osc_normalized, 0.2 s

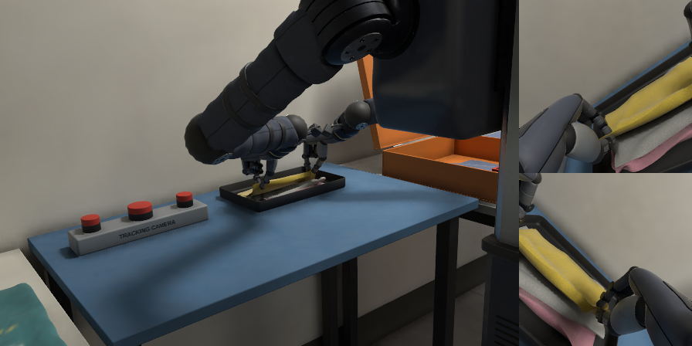R 627 -167 56, 27 1 -96, 94 21 27, 0, tips 15 38 124, 21 52 125, 6 45 63, -10 43 56, -22 42 51. L 606 28 55, 27 1 -96, -96 -9 -26, 0, tips 16 -39 123, 17 -54 123, 6 -45 63, -10 -43 56, -22 -42 51. Base. Camera -484 748 441, 80 -53 -26, -56 -82 -6

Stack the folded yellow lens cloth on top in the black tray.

[-0.058, 0.000, -0.062, 0.000, 0.048, -0.001, 1.00, 0.000, 0.000, 0.000, 0.000, 0.000, 0.000, 0.000, 0.000, 0.000, 0.000, 0.000, 0.000, 0.000, 0.000, 0.000, -0.062, -0.002, -0.077, -0.001, 0.045, -0.001, 1.00, 0.000, 0.000, 0.000, 0.000, 0.000, 0.000, 0.000, 0.000, 0.000, 0.000, 0.000, 0.000, 0.000, 0.000, 0.000, 0.000, 0.000, 0.000]
